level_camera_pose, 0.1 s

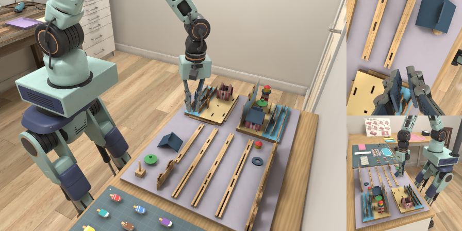R 72 550 791, 0 100 0, -99 0 -16, 13. Base. Camera 662, 0 60 80, 100 -1 0
R518638448500600500401500484013 B500500500

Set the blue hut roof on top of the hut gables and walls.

R512639440500600500400500500013
